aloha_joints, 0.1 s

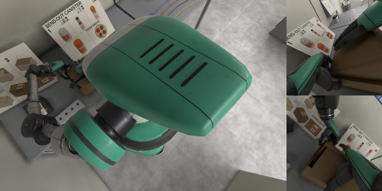R joints 51 15 -82 102 11 -89 83, 427 64 1016, 9 0 -100, 100 -3 9, 96, tips 14 -19 120, 27 143 97, 4 153 102, -18 145 98, -38 123 85. L joints 57 31 -68 57 104 -59 -48, 542 121 980, -20 -15 -97, -49 87 -4, 40, tips 15 -9 124, 15 -85 125, 6 -43 74, -10 -40 66, -21 -39 59. Torso joints 447. Base. Camera -105 125 1846, 21 -25 -94, -72 -69 2
[1.001, 0.544, -1.182, 0.999, 1.811, -1.022, -0.842, 0.41, 0.015, -0.009, 0.124, 0.015, -0.085, 0.125, 0.006, -0.043, 0.074, -0.010, -0.040, 0.066, -0.021, -0.039, 0.059, 0.895, 0.268, -1.429, 1.780, 0.193, -1.554, 1.447, 1.00, 0.014, -0.019, 0.120, 0.027, 0.143, 0.097, 0.004, 0.153, 0.102, -0.018, 0.145, 0.098, -0.038, 0.123, 0.085, 0.447, 0.000, 0.000, 0.000]

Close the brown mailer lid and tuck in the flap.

[1.000, 0.544, -1.182, 0.997, 1.812, -1.024, -0.846, 0.41, 0.015, -0.010, 0.124, 0.016, -0.084, 0.125, 0.006, -0.043, 0.074, -0.010, -0.040, 0.066, -0.021, -0.039, 0.059, 0.902, 0.268, -1.442, 1.766, 0.139, -1.530, 1.461, 1.00, 0.015, -0.015, 0.122, 0.027, 0.144, 0.096, 0.004, 0.153, 0.102, -0.018, 0.145, 0.098, -0.039, 0.124, 0.084, 0.447, 0.000, 0.000, 0.000]
